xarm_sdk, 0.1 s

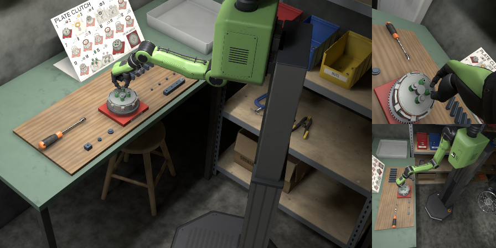R 526 -212 976, 0 -10 -99, 100 -1 0, 2, tips 8 35 124, 20 59 125, 7 44 76, -10 41 68. Base. Camera -66 1321 2317, 15 -71 -69, -97 -24 4
arm.set_servo_cartesian([526.3, -212.1, 975.7, 179.8, 6.0, 89.3])
arm.set_gripper_position(16)
arm.move_thumb(7.7, 34.6, 124.3)
arm.move_index(20.3, 58.6, 125.2)
arm.move_middle(6.8, 44.3, 76.4)
arm.move_ring(-10.1, 41.2, 67.9)
base.move(0.0, 0.0, 0.0)

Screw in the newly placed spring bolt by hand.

arm.set_servo_cartesian([525.9, -212.0, 974.5, 179.9, 6.0, 89.1])
arm.set_gripper_position(0)
arm.move_thumb(16.7, 37.7, 123.3)
arm.move_index(17.0, 54.5, 124.3)
arm.move_middle(6.8, 44.2, 76.5)
arm.move_ring(-10.1, 41.2, 67.2)
